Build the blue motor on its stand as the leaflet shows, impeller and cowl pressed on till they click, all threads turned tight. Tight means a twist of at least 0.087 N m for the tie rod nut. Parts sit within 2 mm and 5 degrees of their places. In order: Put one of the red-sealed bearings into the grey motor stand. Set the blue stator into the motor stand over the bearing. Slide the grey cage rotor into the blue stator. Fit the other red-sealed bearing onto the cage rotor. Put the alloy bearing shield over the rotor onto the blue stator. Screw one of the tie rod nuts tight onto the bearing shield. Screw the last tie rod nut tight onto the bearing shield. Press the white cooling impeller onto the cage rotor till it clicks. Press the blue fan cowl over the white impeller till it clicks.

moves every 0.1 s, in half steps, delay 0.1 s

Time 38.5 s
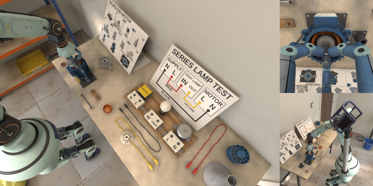C564 R403677384503600501482499598009t500487632i510506632m489507633e376565316

R500506500
R500506500
R499506498
R497508499
R500496500
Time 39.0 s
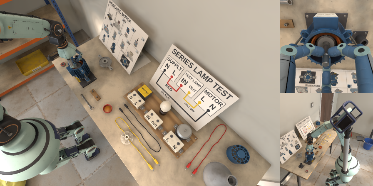C564 R403678384503600502482499598009t500487632i510506632m489507633e377565317

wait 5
Rt499520483i475487473m527482469
R498500501t500510493i486493489m516490488
R498498501t500499500i499500500m501500500
Rt500498500i502501500m498501500
R500494500t500496500i504502500m496502500
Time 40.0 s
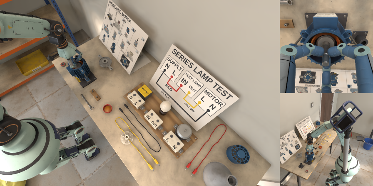C564 R403677384503600501482499598012t500485633i511506633m488507634e377565317

R499478498t500489499i511506499m490506499
R498460501t500480500i516509500m484509499
R484440507t500486501i513507500m488507499
R464434518t500495501m494503500
R435468536t500501499
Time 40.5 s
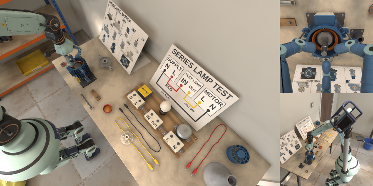C564 R400667386503600502482499598046t500467633i525514632m474515632e374562312

R409508551499500503500
R398534556
R399546554
R408562550499498503500
R419580545
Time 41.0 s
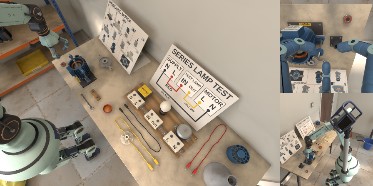C564 R375672399502600501482500598046t500469632i527515632m473515633e369567325

R435598536t500500501
R449606527502500504500
R468602516
R484590507
R493568503
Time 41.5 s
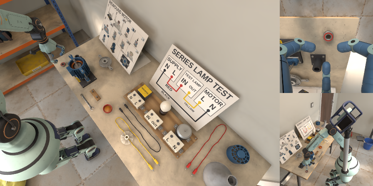C564 R361700406500600500481500598046t500469633i527515632m473515633e365579343

R498544501
R502522499
hold
hold
hold
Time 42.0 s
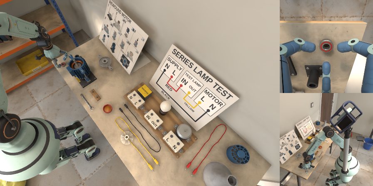C564 R361706406500600500481500598046t500469633i527515632m473515633e366582346

R501518502
R503534503
R503534503
R501526502
R501514502500500500500
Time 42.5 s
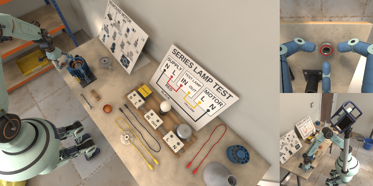C564 R361713407500600500481500598046t500469633i527515632m473515633e366585350

hold
hold
hold
Rt500504500i496498500m505498500
hold
Ri496498500m505497500
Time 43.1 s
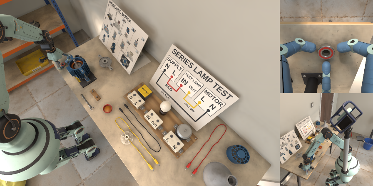C564 R361714407500600500481500598039t500472633i524514632m477514633e366586350

Rt500506500i496498500m504497500
Ri496498500m504497500
Ri496498500m504497500
Rt500503500i496498500m505497500
Rt500498499i496498500m500500499
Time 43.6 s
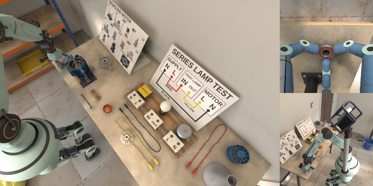C564 R361713407500600500481500598029t500477633i520511633m481511633e366586350

Rt500500499i498499499m503499498
Rt500505497i493496496m508496495
Rt500507496i491495494m511494494
Rt500507496
R500492500
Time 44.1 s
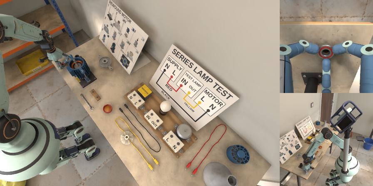C564 R361713407500600500481500598029t500476633i519511633m481511633e366586350

R500476500
R502452499
R502426499
R506410495
R517396490t500508496i490495494m511493493
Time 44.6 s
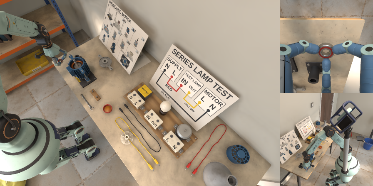C564 R362695406500600500481500598028t500476633i519511633m482511633e366578342

R533392481t500509495i489494492m512492491
R549398472i487493491m514492490
R565412464t500510494
R576426460
R586442453497502499500
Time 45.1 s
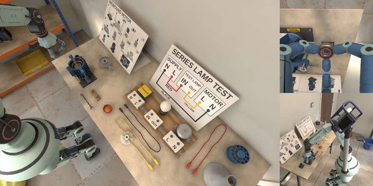C564 R376672399500600501481499598028t500477633i519511633m482511633e370566323

R595462447
R593480448
R582492453
R564498463
R545500473t500509495i489494493m513492491
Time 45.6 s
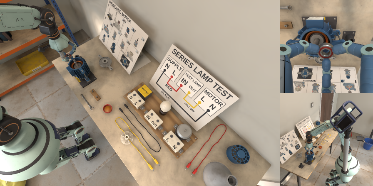C564 R399666386500600500482500598028t500477633i519511633m482511633e375563313

R527500486i488493492m514492490
R511500495t500507496i491495494m511494493
hold
hold
hold
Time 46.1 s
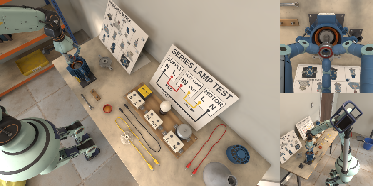C564 R403666384500600500482500598028t500476633i519511633m482511633e375563313

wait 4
R501502502
R502504504
R502506504
R501510502
R500512500
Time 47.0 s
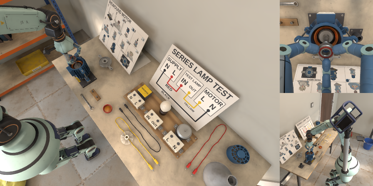C564 R403668385500600500482500598028t500476633i519511633m482511633e376563314

R500512500
R500510500i491496495m511493493
R500510500
R500510500
R500512500
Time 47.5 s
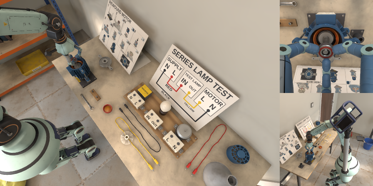C564 R403671385500600500482500598028t500476633i519511633m482511633e376564315

R500512500
R500510500
R500510500
R500512500
R500512500
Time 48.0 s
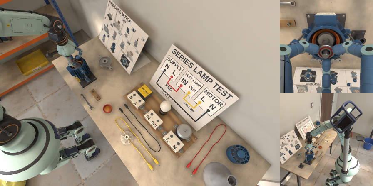C564 R403674385500600500482500598028t500476633i519511633m482511633e377565317

R500510500
R500510500
R500512500
R500512500
R500510500
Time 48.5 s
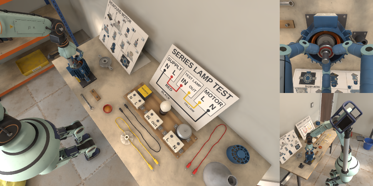C564 R403677385500600500482500598028t500476633i519511633m482511633e377565318

R500510500
R500512500
R500512500
R500510500
R500510500
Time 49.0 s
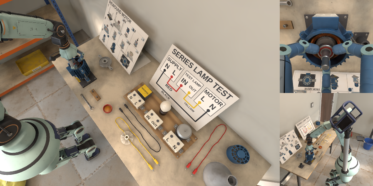C564 R403680385500600500482500598028t500476633i519511633m482511633e378566319

R500512500t500508496i490496495m512493492
R500500500t500509495i488495494m513492491
Rt500510494i487495493m514491490
hold
hold
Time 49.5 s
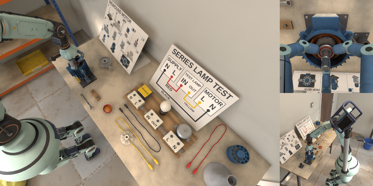C564 R403680385500600500482500598028t500476633i519511633m482511632e378566319

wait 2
R500498500t500508495i490495494m511493492
R500496500t500503498i496498498m505497497
R498486501t500499500i501500500m499500500
R498476501t500497500i503502500m497502500
R500464500t500495500i505503500m495503500
R502458499t500494500i507504500m493504500
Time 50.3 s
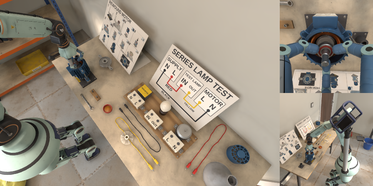C564 R403675385500600500482500598034t500473633i521512633m479512632e377565317

R500464500t500496500i505503500
R500476500
R500488500
hold
Rt500501500
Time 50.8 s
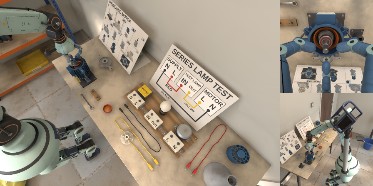C564 R403669385500600500482500598044t500470633i526515633m474515632e376564314

hold
R501498502500502500500t500497502i506504505m494504506
R504482505500510500500t500490510i516509514m484509514
R514466511500524500500t500475513i524514512m476514512
R538466531500544500500t500474510i521512507m479512507
R566480554500562500500
